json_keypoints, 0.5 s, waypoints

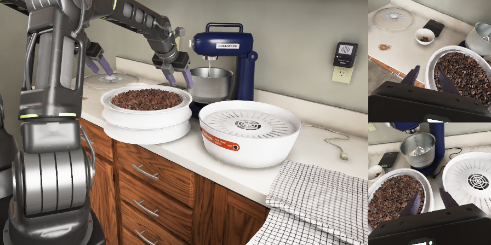R 654 42 228, 63 17 -76, 26 -97 0, 60. L 563 381 227, 63 17 -76, 26 -97 0, 60. Camera -118 -630 508, 70 59 -39, 65 -76 3
{"right": {"points": [579.4, 21.6, 319.1, 644.1, 80.2, 227.6, 664.8, 3.0, 227.6]}, "left": {"points": [487.5, 360.6, 317.7, 573.2, 342.4, 226.4, 552.5, 419.5, 226.6]}}

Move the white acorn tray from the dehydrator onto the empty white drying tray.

{"right": {"points": [564.7, 17.6, 333.4, 628.8, 76.3, 241.5, 649.4, -1.0, 241.4]}, "left": {"points": [473.0, 356.5, 333.6, 557.8, 337.6, 241.7, 537.8, 414.9, 241.9]}}
